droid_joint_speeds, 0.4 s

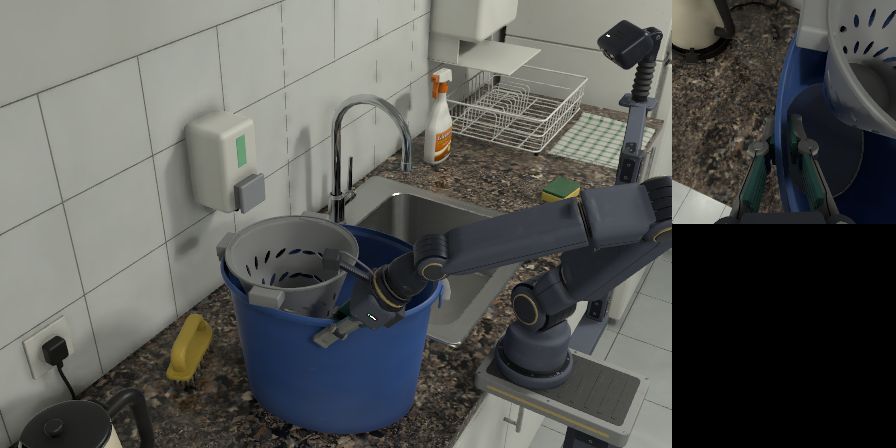R joints 23 -35 68 130 22 27 6, 356 279 1146, 65 21 -73, 43 -89 13, 10. Camera -133 991 1877, 47 -71 -53, -84 -55 -1

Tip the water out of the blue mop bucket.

[-0.05, 0.01, -0.07, 0.01, -0.02, 0.01, -0.03, 1.00]
